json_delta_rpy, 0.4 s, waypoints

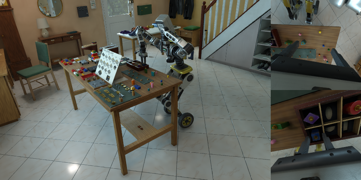R 328 -95 872, 0 1 -100, 20 -98 -1, 43. L 240 240 1052, 0 0 -100, 0 100 0, 110. Base. Camera 1158 1874 1609, -30 -84 -45, -92 37 -8

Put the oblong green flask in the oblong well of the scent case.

{"right": {"position": {"x": 10.3, "y": 38.2, "z": 38.7}, "rotation": {"roll": 0.1, "pitch": -0.1, "yaw": 23.1}}, "left": {"position": {"x": -0.2, "y": 0.0, "z": 0.2}}, "base": {"forward": -0.1, "left": 0.0, "turn_left": 0.0}}
